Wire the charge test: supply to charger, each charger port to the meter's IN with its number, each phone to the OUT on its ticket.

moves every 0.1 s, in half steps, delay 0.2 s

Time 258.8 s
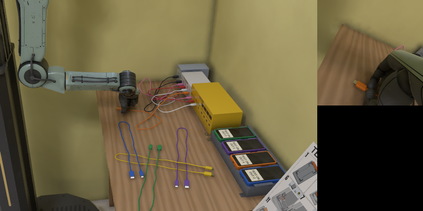C530 R471711603492599511516490598000t522547629i525564632m508552589r487548579e393642548

R505466502496504500500t501504497i501495497m500500497r500500497
R508458503494506501500t501505497i501494497m500500497r500501497
R505464502494506501500t501506497m500500497
R505474502496504502500i501494497m500500497r500500498
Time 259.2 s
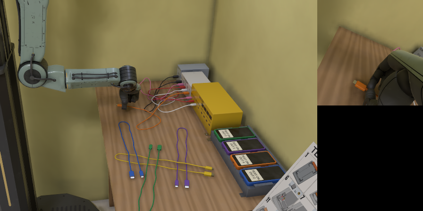C530 R472705603492599509518493598000t522546629i525563631m508553587r487549577e392642548

R503488501498502501500t501507496i501493496r500500498
R503496501
Rt501509495i501492495m500500499
hold
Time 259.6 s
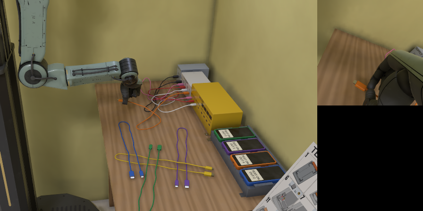C530 R473700603492599506520495598000t522546629i525563631m508553584r487549574e393642548

R500498500500502500500t502510495i502491495m500500498r500500499
R506488499498508501500
R515476499499514503500t501511494i502490494
R529468496499526503500
R539466493498538505500t502513493i502488493m500500499r500501499
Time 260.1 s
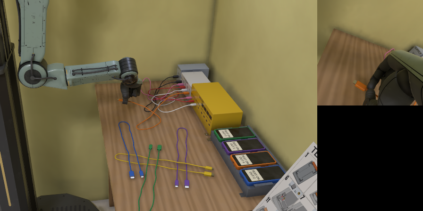C530 R474698603491599506524496597000t522546629i526563631m508553582r487549573e393642548

R546464494498548505500
R553464493498554505500
R555466493499556507500t502515491i502487491m500500499r500500499
R554470494501556506500
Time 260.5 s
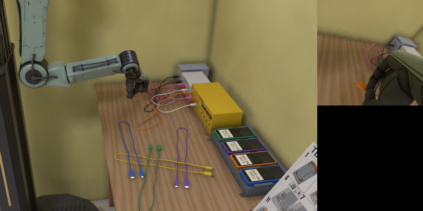C530 R483691601490599508553499585000t523546629i527563631m508553581r487550572e394642548

R549472494503558505500t502516491i502486491m500501499r500500498
R547474495502558504500
R542478498504558503500t503517490i503485490m500500499
R538480498504558500500
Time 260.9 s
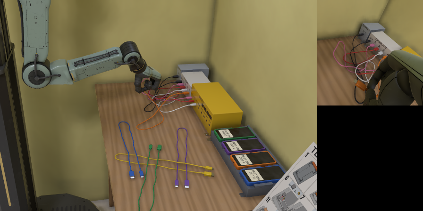C530 R493685600489598514581501558000t522547629i525563631m508553580r487550571e396643548

R533484498504558500500t503518489i503484489m500500498r500501499
R530486502505556497500
R527488504504556495500t503519488i503483488
R524490503504556495500
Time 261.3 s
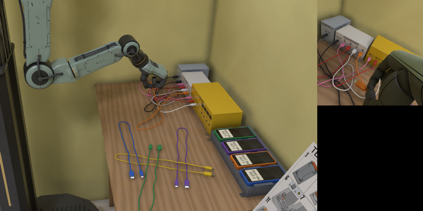C530 R502680600495598521598502517000t522547629i526563631m508553579r487550570e398643547

R525492500504556495500t504520487i504482487m500500499r500500499
R528492497503558496500
R530490493503560496500t504521486i504481486
R534486491503560496500
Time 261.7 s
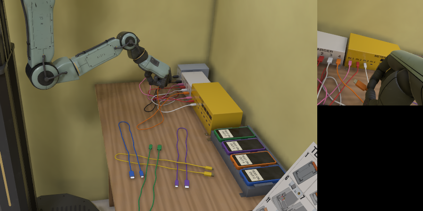C530 R508678600508597524597499475000t522547629i525563631m509553577r487551569e401643547

R535486486501558497500
R537486480502558499500
R540486477502558499500
R543488475502558499500m500501499r500501499
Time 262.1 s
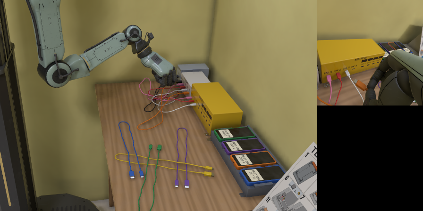C530 R517675597522596519572497430000t522547629i525563631m509553577r487551568e415643556

R545500474502556499500
R544518477500554500500
R534552487500536500500
R523586497
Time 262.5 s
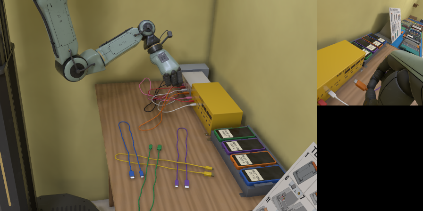C530 R527674591530595509535498406000t522547629i525563631m509554576r487552568e429640566

R514596501
R513588502500500500500
R518570504
R523554506
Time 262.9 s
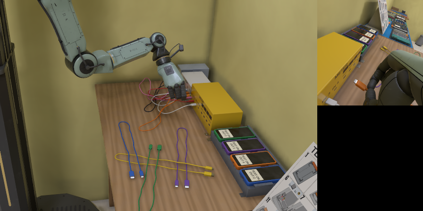C530 R532689590530595506524498403000t522547629i525563631m509554576r487552567e432640567

R524534508
R521520505
R513508502
hold
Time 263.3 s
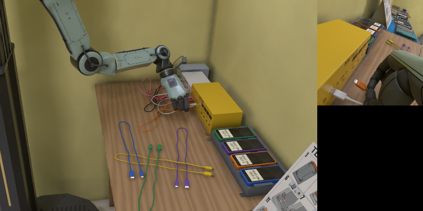C530 R537702591530595505524498403000t522547629i525563631m509554576r487552567e437638570

R500500500
hold
hold
R503498501499500507500
R505496502498500517500
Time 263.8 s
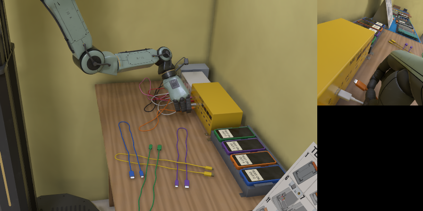C530 R539703592530595506524498403000t522547629i525563631m509554576r487552567e438637571

R508494503496500522500
R508496503496498522500
R508494503496498522500
R508494503496500522500
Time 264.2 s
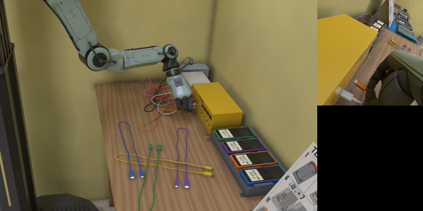C530 R539702592518598504525499403000t522547629i525563631m509554576r487552567e444635573

R505496502499500516500
hold
hold
hold
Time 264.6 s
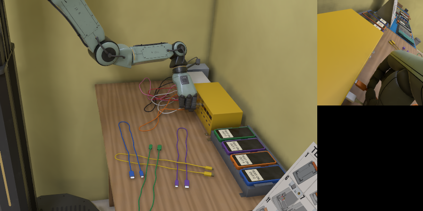C530 R540701592505600503525501403000t522547629i525563631m509554576r487552567e452631577

R500498500495500498500
R501500502490500498500
R504500503
R505500502497502499500
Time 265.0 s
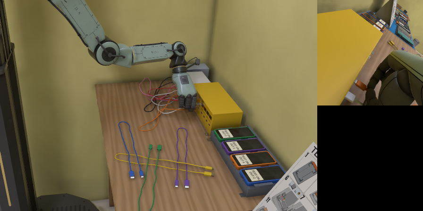C530 R540701592505600500525499403000t522547629i525563631m509554576r487552567e452630577

R507500501
R509500500
hold
hold
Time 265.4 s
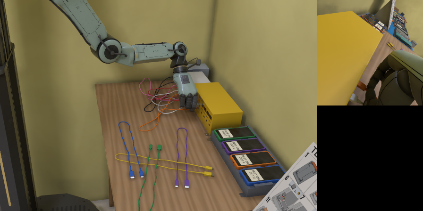C530 R541701592505600498525496403000t522547629i525563631m509554576r487552567e454629579

R503498501
hold
hold
R505494502499500498500
R509490504
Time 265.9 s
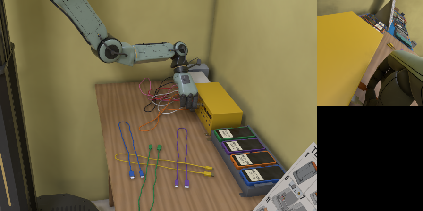C530 R542701592505600498525496403000t522547629i525563631m509554576r487552567e454629579

R514492506504500500500
R518494504510500502500
R522492504512500501500
R523492506512500501500
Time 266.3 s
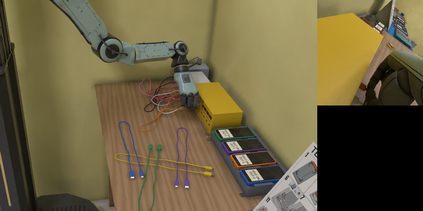C530 R542701593505600498525497403000t521547629i525563631m509554576r487552567e455628579

R522492507
R519492506
R509496504
R500498500
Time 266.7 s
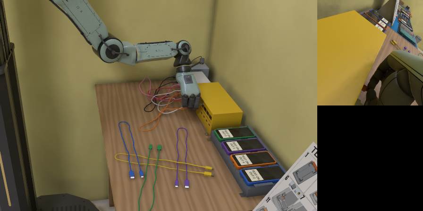C530 R543700593503600505524504403000t520547629i525563631m509554576r487552567e456628578

R498498501
hold
hold
Rt505519488i504483488m500499501r500499501
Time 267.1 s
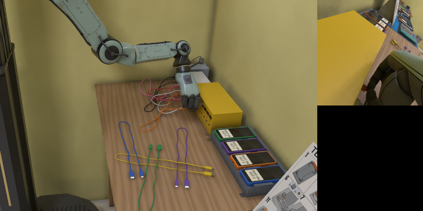C530 R543700593504600505524504403000t520547629i525563631m509554576r487552567e455629577

Rt504509493i502493493m500499506r500498505
Rt502497498i499505498r500499506
Rt502493500i499510500m499499510r500497509
Rt502492500i498510500m499499509r500498508
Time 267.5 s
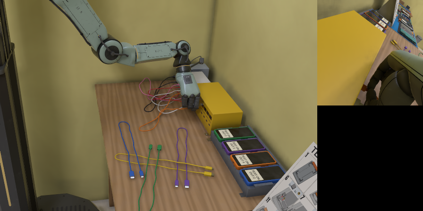C530 R543700593504600505524504403000t520547629i525563631m509553578r487551569e455629577

Ri499506501m500499505
Rt500498500m500500503
hold
hold
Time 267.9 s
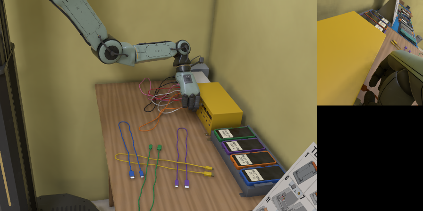C530 R543700593504600505524504403004t523539628i524573630m508552589r487548580e455629577

Rt500501500
R495490498501500497500
R491474496502500495500
R483466489503498492500
R473464478503492489500
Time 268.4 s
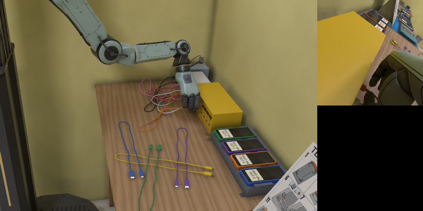C530 R543698593506600506525504403004t523540629i524573630m508552590r487548580e452631576

R463470465503486489500
R460484442502472495500
R460498419502460499500
R459504409500456500500
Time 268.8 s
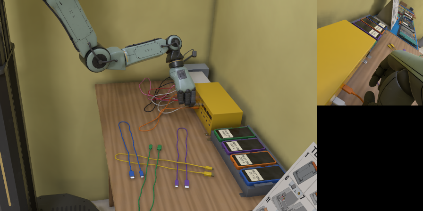C530 R538692589512599509530505405004t523540629i524573630m508552590r487548580e442636570

R459506409500454500500t500501500i500498500
R460506410498454501500t500501499i500498499m500500499
R462506414498454501500t499500500i500499500m500501500
R464506419498458501500t500502499i500498499
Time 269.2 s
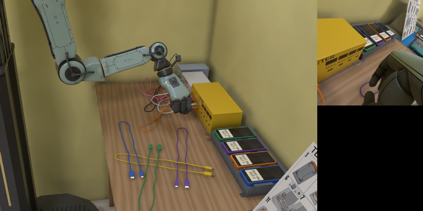C530 R528692570508599513560505420003t523540629i524573631m508552590r487548580e421643556

R467504425498462501500t500506498i501494498m500500497r500500497
R470504430498464501500t500500501i500499501m500500501r500500501
R472506433498464501500t500501500i500498500m500499500r500501500
R472508433498464501500t500498501i500503501m500500502r500500501
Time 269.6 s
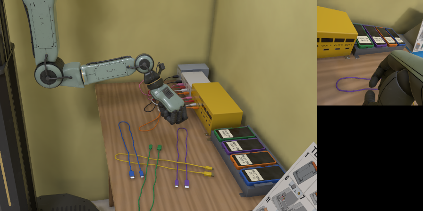C530 R520693552503599514583506444000t522543627i524570629m508553589r487548579e405643551

R470510434498466501500t500499501
R472510438498468501500
R475514443498470501500
R479518452498474501500
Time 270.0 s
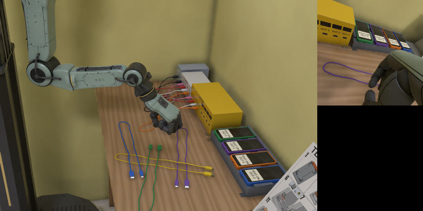C530 R512695535498599514596506471000t522542628i525571630m508552590r487548579e401643554

R484524461498478501500
R489528470498486501500
R493528483498492501500
R497520495
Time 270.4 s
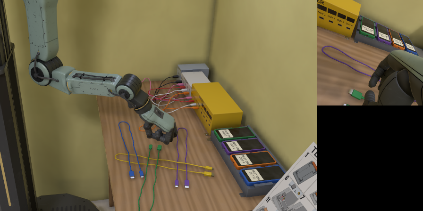C530 R508699525495599513599506489001t522542629i525571630m508552590r487548579e403643554

R497510499
hold
hold
hold
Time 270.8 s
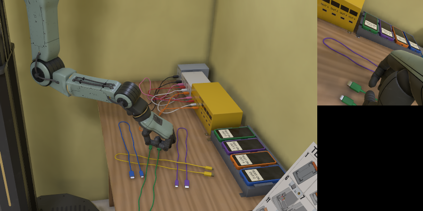C530 R507703524494599512599507492001t522542629i525571630m508552590r487548579e403643554

R505510504
R509522509
R507528510
R505528506
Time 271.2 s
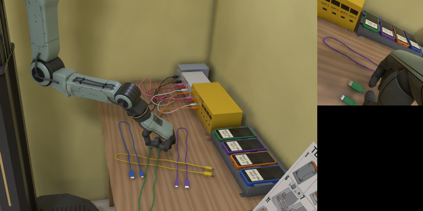C530 R508705524494599512599507492001t522542629i525571630m508552590r487548579e404643554

R504522503
R501516502
R500508500
hold
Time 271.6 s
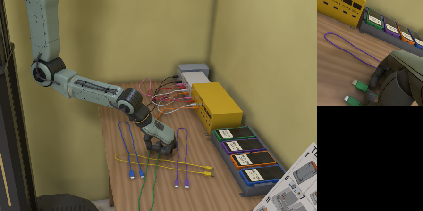C530 R509710526494599512599507492001t522542629i525571630m508552590r487548579e404643554

hold
Rt500502500i500499500
Rt500506500i500495500
hold
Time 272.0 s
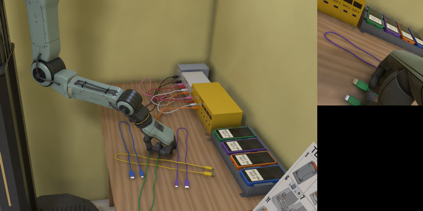C530 R509711526494599512599507492001t522542629i525571630m508552590r487548579e404643554

Ri500495500
Rt500504500i501495500
Rt500502499i500498499
Rt501504498i501496498m500500498r500500498
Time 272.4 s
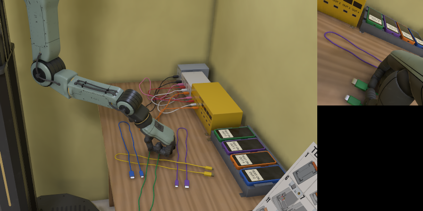C530 R509711525494599512599507492000t522547629i525566631m508552590r487548579e404643554

R500490500m500500497r500500497
R500480500i501496498m500500497
R500468500t500504498i500495498m500500497r500501498
R500460500t501505497m500500497r500501498
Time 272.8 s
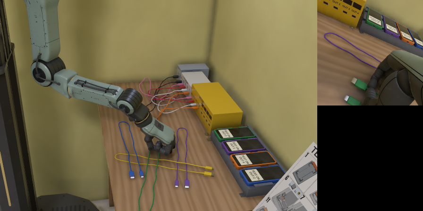C530 R509709525494599512599507492000t523548629i525565631m508552587r487548577e404643554

R500464500t501506497i501494497
R500476500m500500498r500500498
R500488500t501507496i501493496
Rt501508496m500500498
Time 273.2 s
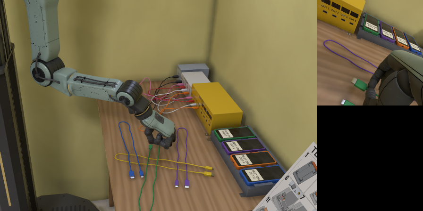C530 R509701525495599512599507491000t522548629i525565631m508552584r487549575e404643554

Rr500500499
Rt501509495i502492495
R501498502500502500500i502491495m500500499
R503484510500506500500t501510494
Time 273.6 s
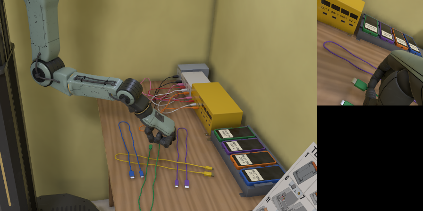C530 R509701525494599512599507492000t522548629i525565631m508553582r487549573e404643554

R506468520502510499500t501511494i501490494r500501499
R510458536504518498500i502489494m500500499
R513454550504528500500t502512493
R516456561506534499500
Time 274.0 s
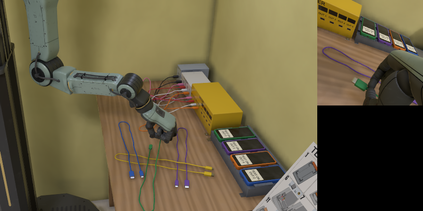C530 R510696529496599513599506485000t522548629i525565631m508553582r487550572e403643554

R519458567506536499500t502513492i501488492r500500499
R518464568507538496500
R519470567507538496500t502515491i501487492m500501499r500500499
R518478569507538496500
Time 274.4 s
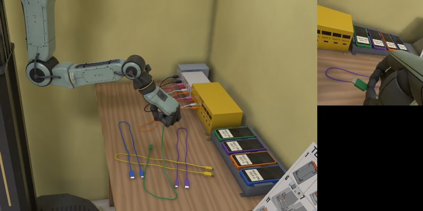C530 R514686543501598517592506460000t521549629i525564631m508553581r487550572e400643553

R519482571507540496500i503486491m500500498r500500499
R520482573507540496500t503516490i501485491
R522482576506542495500
R524482580506544495500t503514492i502487493
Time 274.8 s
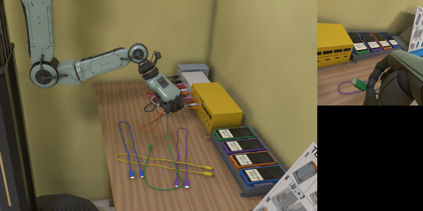C530 R518681558510597520576506435000t521549629i526564631m508553579r487550571e403643551

R524478584506546495500
R527474590505548493500
R530484588505550493500t502513492i499489493m500500501
R534502577505548493500t502512493i498490494r500500501
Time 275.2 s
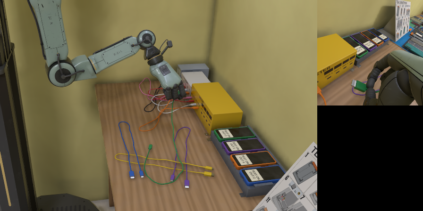C530 R524677576522596518549505413000t522549630i529563631m508553579r487550570e415643554

R531542533503530496500t501509495i497493496m500500502
R527584488t501506497i497496498m500500503r500499502
R523596466503500501500m500500503r500499503
R520586465m500500503r500499503
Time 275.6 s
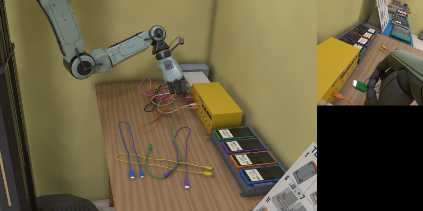C530 R532685587531594512523505403000t520549630i525564631m508553581r487550571e431640565

R522570477i501495497m500500503
R527556488t503507496m500500502
R527538495i501494496
R524520499t503508496i501493496
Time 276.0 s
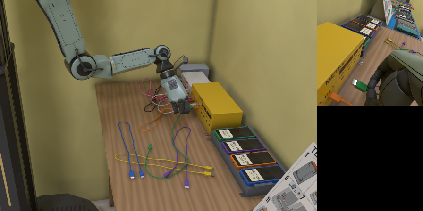C530 R537699582530594513523506403000t520548630i525564631m508552584r487549574e432640564

R513508500
Rt504509495i502492496m500500499
hold
Rt504510494i502491495m500500498r500501499
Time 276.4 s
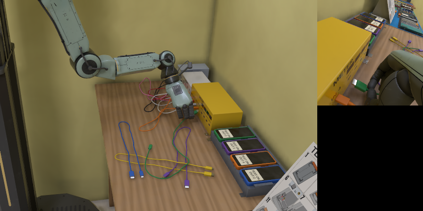C530 R541704582530594513523506403000t520549630i525564631m508552584r487549574e436639565

hold
R502500499496502505500t503512493i501490494
R504496498487508518500
R504492500481512528500
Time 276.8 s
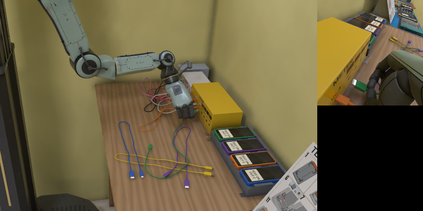C530 R541703582529595512523505403000t520548630i526563631m508553582r487550574e437639566

R504490500478512532500t504513492i502489493m500500499r500500498
R504492498480512531500
R504492498484514529500t504514492i502488492m500500498
R504492498488512524500t503512493i500490494
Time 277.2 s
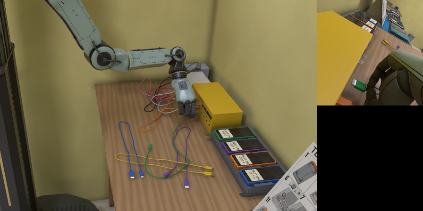C530 R541702581508600496514495401000t521549630i526563631m508553582r487550572e453631574

R507494501t503509495i501493496m500501500
R507498501t503506497i501496498m500500502r500500501
R505500502500500500500i501495497m500500503r500499502
R506500503
